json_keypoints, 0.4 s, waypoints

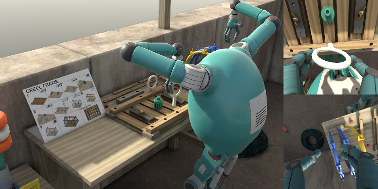R 276 -605 331, -1 1 -100, 27 96 0, 49, tips 0 -34 145, 12 32 146, -12 32 147. L 261 38 186, -1 -1 -100, -16 -99 1, 84, tips 0 56 145, 12 -51 147, -12 -39 146. Base. Camera -701 1369 955, 61 -66 -44, -74 -68 0
{"right": {"points": [277.0, -605.4, 450.5, 266.7, -637.8, 330.4, 285.0, -571.5, 330.7], "thumb": [0.0, -33.6, 145.2], "index": [11.5, 32.4, 146.4], "middle": [-11.5, 32.1, 146.8]}, "left": {"points": [261.8, 39.0, 306.4, 252.4, -13.8, 186.9, 269.1, 89.4, 185.8], "thumb": [0.0, 56.5, 145.1], "index": [11.5, -51.1, 146.5], "middle": [-11.5, -39.2, 146.5]}, "base": [0.0, 0.0, 0.000]}

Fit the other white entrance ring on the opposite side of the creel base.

{"right": {"points": [276.4, -604.9, 450.3, 266.3, -637.5, 330.2, 284.6, -570.9, 330.5], "thumb": [0.0, -34.1, 145.1], "index": [11.5, 32.5, 146.3], "middle": [-11.5, 32.2, 146.7]}, "left": {"points": [261.6, 40.2, 306.0, 253.9, -5.2, 186.5, 267.4, 82.7, 185.4], "thumb": [0.0, 50.8, 145.5], "index": [11.5, -42.4, 146.6], "middle": [-11.5, -39.7, 146.5]}, "base": [-4.9, 37.2, 0.190]}
